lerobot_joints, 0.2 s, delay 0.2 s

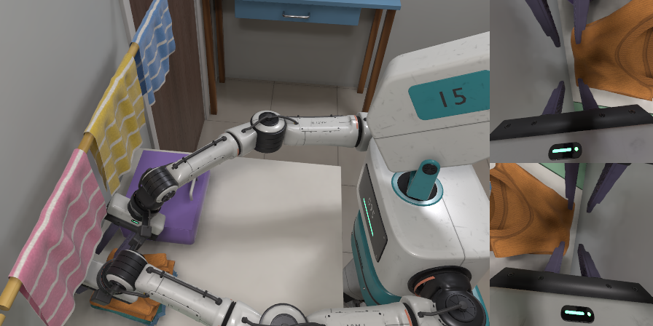R joints 95 2 -90 42 75 -61 -41, 750 -17 88, 58 14 -80, 82 -13 56, 34. L joints 90 6 -72 31 76 -63 -79, 775 86 88, 52 -26 -81, -81 13 -57, 34. Torso joints 207. Base. Camera 431 574 1054, -1 -67 -74, -100 3 0
{"right_j1.pos": 94.5, "right_j2.pos": 1.8, "right_j3.pos": -89.6, "right_j4.pos": 41.9, "right_j5.pos": 74.9, "right_j6.pos": -61.5, "right_j7.pos": -41.0, "right_grip.pos": 26, "left_j1.pos": 89.8, "left_j2.pos": 6.3, "left_j3.pos": -72.4, "left_j4.pos": 31.4, "left_j5.pos": 76.4, "left_j6.pos": -63.2, "left_j7.pos": -78.6, "left_grip.pos": 26, "t1.pos": 207.2, "forward.pos": 0.0, "left.pos": 0.0, "turn_left.pos": 0.0}

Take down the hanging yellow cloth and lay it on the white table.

{"right_j1.pos": 96.1, "right_j2.pos": 1.9, "right_j3.pos": -92.5, "right_j4.pos": 42.5, "right_j5.pos": 75.4, "right_j6.pos": -59.5, "right_j7.pos": -39.9, "right_grip.pos": 26, "left_j1.pos": 90.1, "left_j2.pos": 7.1, "left_j3.pos": -72.1, "left_j4.pos": 32.9, "left_j5.pos": 75.7, "left_j6.pos": -61.7, "left_j7.pos": -78.1, "left_grip.pos": 26, "t1.pos": 207.4, "forward.pos": -0.1, "left.pos": 0.0, "turn_left.pos": 0.0}
